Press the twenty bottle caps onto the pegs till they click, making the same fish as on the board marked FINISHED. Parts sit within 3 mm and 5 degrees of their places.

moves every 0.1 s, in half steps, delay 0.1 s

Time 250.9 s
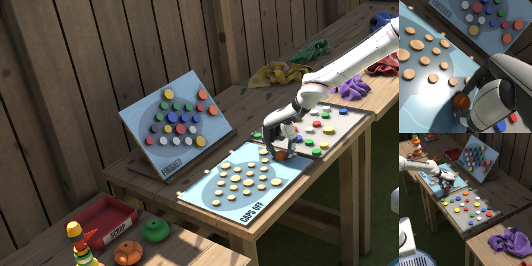C528 R536727612500600500420500560019t521539676i522594678m509564589r485560580l469559572e652612572

Rt502511498r500501499
hold
Rt502508498i501492498
R503500501t500503499i500497499
Rt500499500i500501500r500499500
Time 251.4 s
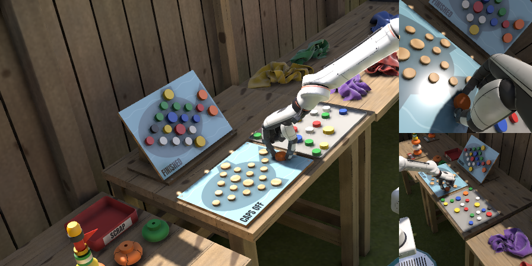C528 R536727612500600500420500560019t521539676i522594677m509564589r486561579l469559572e652612572

R503498501t500498500i500501500
Rt500498500i500502500
Rt500498500i500502500
R502494499t500497500i500503500
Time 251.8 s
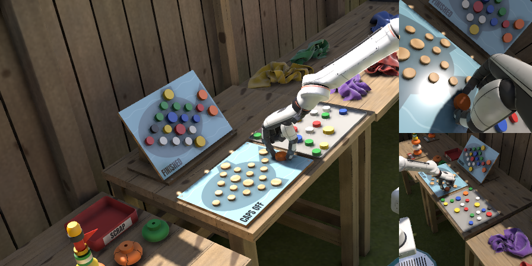C528 R536727612500600500420500560022t521537676i522596677m509564589r486560580l469559572e652612572

R502480499i500503500
R501464504500502500500t500497500m500499503r500499502l500499502
R502464525500504500500m500498509r500496504l500498505
R502474549500508500500i500501501m500497511r500498508l501497508
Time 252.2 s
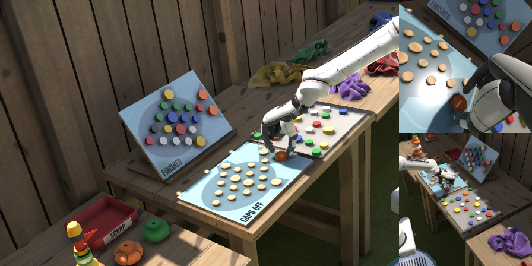C528 R536721614500600500421500561027t521533676i522600677m509563592r486558582l469558574e654612571

R502484571500512500500t501499501m500498510l501499506
R500488582500514500500m500500507r500500505
R500494589500514500500m500500503r500500503l501500502
R500500589500516500500m500501503r500500503l500500502
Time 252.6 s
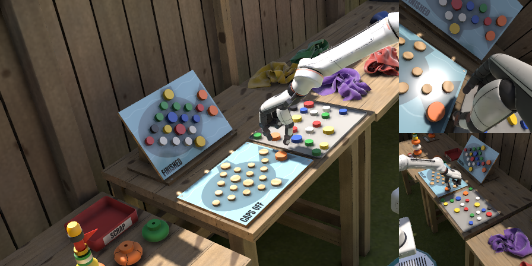C528 R536719631500600499427501568027t521532677i522601678m509561603r486557589l469557580e650613575

R502508588503516501500r500500503l500500502
R501514584503514501500r500500503l500500502
R502520567503512501500m499500501r500500503l501500502
R501520548503508501500
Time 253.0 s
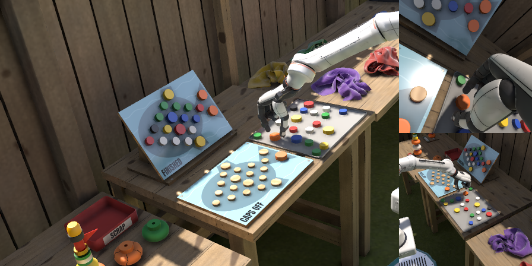C528 R535722647501600499434501575028t521532677i522601678m509562605r486557592l469556583e645615580

R501512523503504501500l501499501
R503504508l500499501
hold
hold
